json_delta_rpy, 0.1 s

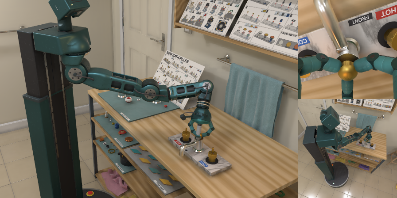R 604 232 95, 0 0 -100, -19 98 0, 21, tips 0 -19 135, 17 10 135, -15 9 135. Base. Camera 1006 -1016 899, -43 79 -42, 87 49 1

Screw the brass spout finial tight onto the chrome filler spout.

{"arm": {"rotation": {"roll": 0.0, "pitch": 0.0, "yaw": 3.2}, "grip": 0.13, "thumb": {"thumb_x": 0.0, "thumb_y": -2.0, "thumb_z": 1.1}, "index": {"index_x": 3.2, "index_y": 1.6, "index_z": 1.8}, "middle": {"middle_x": -3.2, "middle_y": 1.6, "middle_z": 1.8}}}
